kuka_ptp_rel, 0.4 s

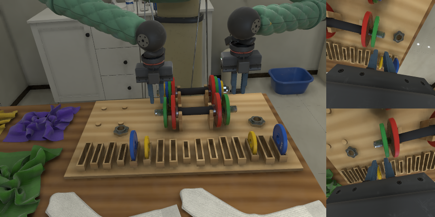R joints 77 10 -100 84 -103 76 -120, 753 161 153, 0 0 -100, -28 96 0, 20. L joints 26 53 -33 109 58 -98 51, 678 408 171, 0 0 -100, -28 96 0, 17. Torso joints 856. Camera 1484 443 613, -79 -29 -54, -30 95 -7

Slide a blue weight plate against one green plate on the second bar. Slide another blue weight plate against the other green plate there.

R: PTP_REL {A1 -0.39, A2 -1.16, A3 0.76, A4 -10.19, A5 1.96, A6 -1.21, A7 -9.22}
L: PTP_REL {A1 1.58, A2 0.54, A3 0.73, A4 -9.95, A5 0.45, A6 3.96, A7 -9.02}
L: GRIP(21.2)
